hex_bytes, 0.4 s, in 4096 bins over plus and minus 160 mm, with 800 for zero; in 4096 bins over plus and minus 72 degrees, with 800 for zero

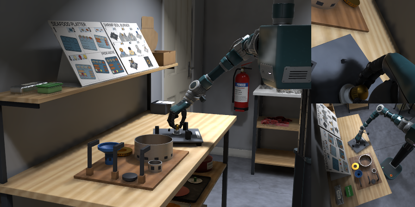R 110 496 1960, -8 99 10, -94 -4 -35, 19, tips 13 28 124, 23 61 124, 6 63 125, -10 43 56, -22 42 51. Base. Camera 1390, 0 19 98, 100 0 0

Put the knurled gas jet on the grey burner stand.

7F97FA8038277ED93AF5F8128097F9800800800800800800800800800800800800800800800
